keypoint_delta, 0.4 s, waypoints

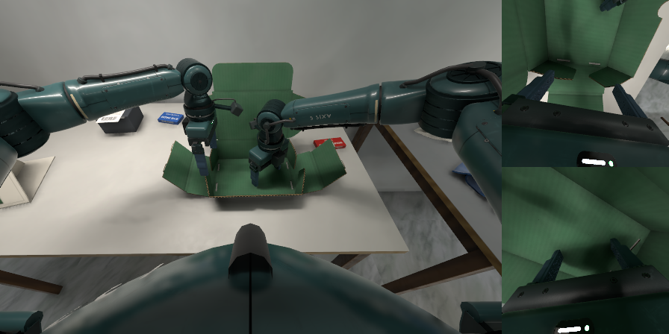R 49 459 377, -1 100 1, 74 0 67, 89. L -117 377 371, 0 99 -13, -5 -13 -99, 110. Base. Head 0 49. Camera 474, 0 75 66, 100 0 0

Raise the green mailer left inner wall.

R500513501497500497506499502 L498510482506503500494499510 B500500500
